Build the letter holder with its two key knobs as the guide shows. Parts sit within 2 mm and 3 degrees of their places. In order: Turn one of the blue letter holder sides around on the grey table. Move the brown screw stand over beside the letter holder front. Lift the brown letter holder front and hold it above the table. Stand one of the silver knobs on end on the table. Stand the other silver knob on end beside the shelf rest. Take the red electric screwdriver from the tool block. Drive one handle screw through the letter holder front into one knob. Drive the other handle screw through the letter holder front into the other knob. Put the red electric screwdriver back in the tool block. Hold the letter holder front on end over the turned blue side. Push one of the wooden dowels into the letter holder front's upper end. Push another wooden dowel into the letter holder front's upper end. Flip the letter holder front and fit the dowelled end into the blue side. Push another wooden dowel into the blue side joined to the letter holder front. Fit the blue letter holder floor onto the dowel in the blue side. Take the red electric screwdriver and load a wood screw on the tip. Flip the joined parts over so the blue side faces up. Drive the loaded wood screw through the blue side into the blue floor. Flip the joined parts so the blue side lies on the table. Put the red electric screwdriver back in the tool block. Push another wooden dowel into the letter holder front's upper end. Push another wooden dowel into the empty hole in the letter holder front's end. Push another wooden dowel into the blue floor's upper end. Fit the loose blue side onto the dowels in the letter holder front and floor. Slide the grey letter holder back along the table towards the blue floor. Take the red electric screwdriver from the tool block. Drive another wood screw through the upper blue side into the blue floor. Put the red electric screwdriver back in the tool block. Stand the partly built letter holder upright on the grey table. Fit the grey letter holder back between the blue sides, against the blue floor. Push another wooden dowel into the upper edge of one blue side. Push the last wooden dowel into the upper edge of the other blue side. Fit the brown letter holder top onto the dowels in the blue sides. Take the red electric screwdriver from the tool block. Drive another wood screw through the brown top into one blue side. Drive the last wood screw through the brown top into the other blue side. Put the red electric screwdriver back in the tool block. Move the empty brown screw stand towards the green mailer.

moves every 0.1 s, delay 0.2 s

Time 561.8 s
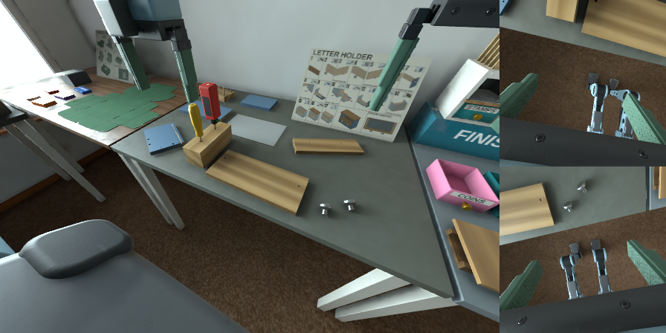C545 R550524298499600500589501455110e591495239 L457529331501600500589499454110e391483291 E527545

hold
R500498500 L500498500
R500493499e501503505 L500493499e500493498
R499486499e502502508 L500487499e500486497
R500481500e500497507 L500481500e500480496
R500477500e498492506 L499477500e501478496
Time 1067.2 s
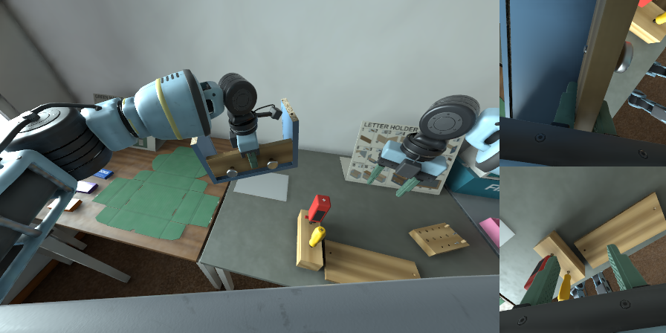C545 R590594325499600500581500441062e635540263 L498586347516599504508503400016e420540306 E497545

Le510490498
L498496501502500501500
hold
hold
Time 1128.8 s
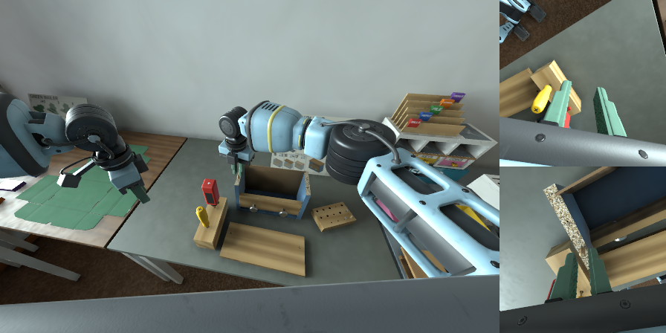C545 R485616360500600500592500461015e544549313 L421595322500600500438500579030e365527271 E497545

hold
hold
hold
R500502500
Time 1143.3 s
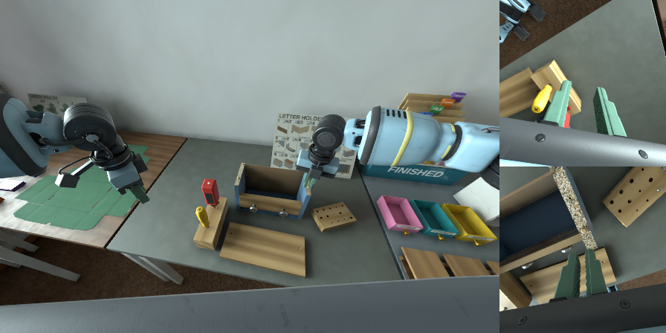C545 R544612341500600501594500465016e606542299 L421595321500600500438500579030e365527270 E497545

R470509458501492500535e485501509
R473520462501493500500
R481536473501495500500
R489549484500497500500
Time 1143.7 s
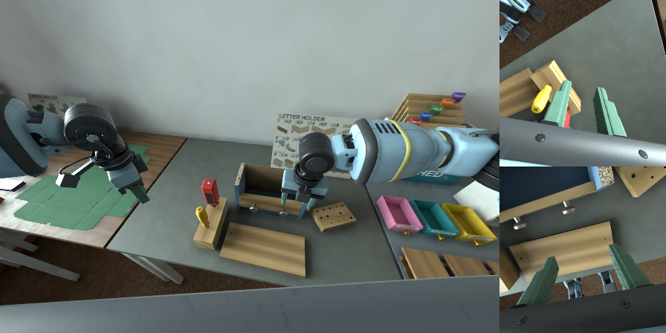C545 R529615320501600504598500478080e600543303 L421595322500600500438500579030e365527270 E497545

R493554490500498500500e487530505
R494552492500498500500e487528503
R495544493e489525502
R496534494500499500500
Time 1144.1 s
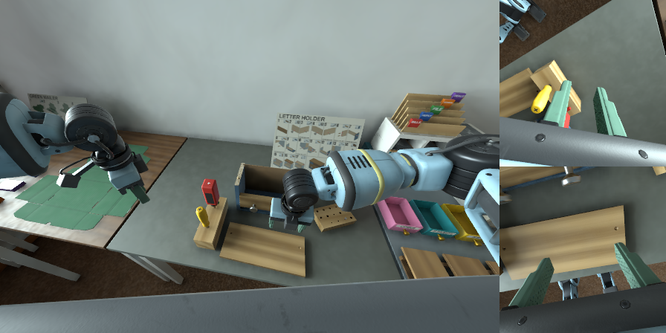C545 R524636313501600505599500483080e594556305 L421595322500600500438500579030e365527270 E497545

R497519497
R499506500
hold
hold
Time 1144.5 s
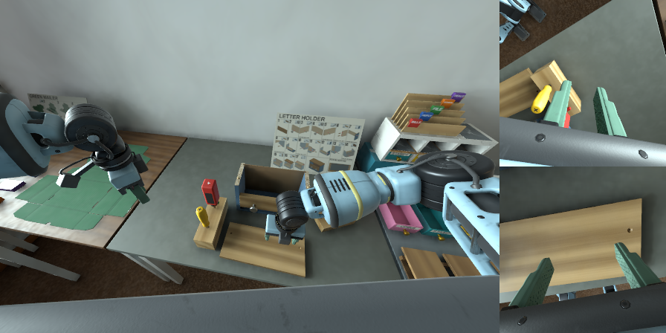C545 R522647311501600505599500484080e591561305 L421595321500600500438500579030e365527270 E497545

R502509498
R504519496
R505523495
R503520497
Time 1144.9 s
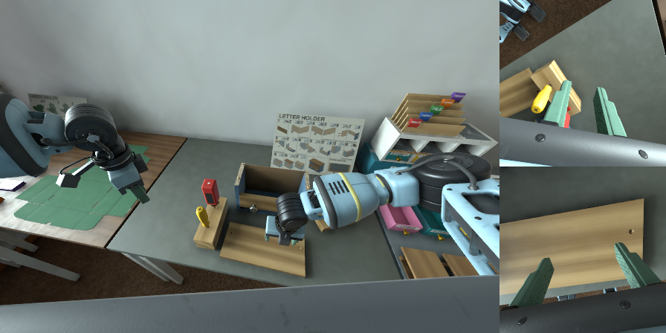C545 R523650311501600505599500484080e591562305 L421595321500600500438500579030e365527270 E497545

R501518498
R500515499
R500514500e497505499
R500512500e497504500
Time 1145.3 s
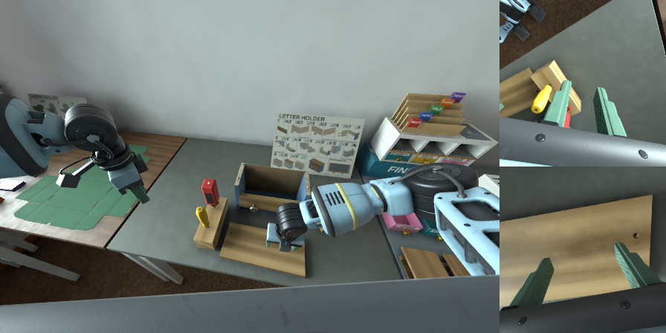C545 R524659309501600505599500484080e591569304 L421595321500600500438500579030e365527270 E497545

R500508500e498503500
hold
hold
R509508498500499501500
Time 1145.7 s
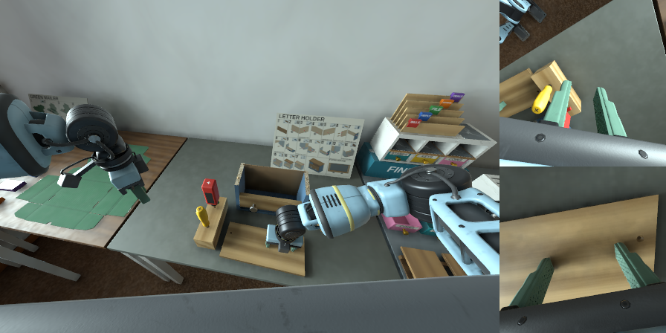C545 R524661310501600505599500484080e590569304 L421595322500600500438500579030e365527271 E497545

R518508497
R529509496500499500500
R535509495500498500500
R538509494e528495485
